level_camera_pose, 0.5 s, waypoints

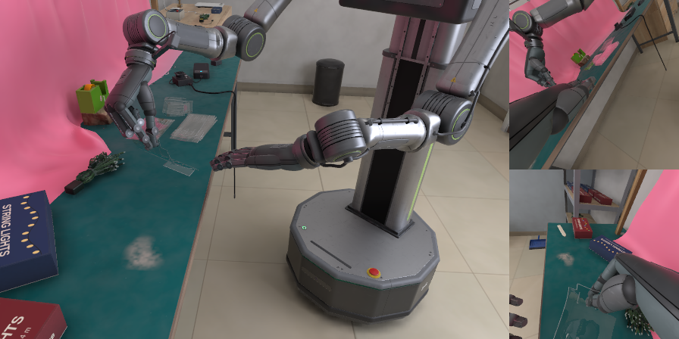R -216 371 706, 34 93 -17, -62 8 -78, 0, tips 17 47 149, 20 62 150, 8 53 76, -12 51 68, -26 49 62. L 30 470 661, -23 97 3, 78 20 -60, 35, tips 66 -123 88, 32 -170 115, 5 -182 121, -21 -172 116, -47 -146 101. Camera 1232, 2 52 85, 100 -3 0
R446593427534593483438508422000t500500500i500500500m500500500r500500500l500500500 L508617415477597503578520440035t500500500i500500500m500500500r500500500l500500500

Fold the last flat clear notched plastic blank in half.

R444595430536591480421518441000t501513496i502492498 Li500500501m500499501r500501501
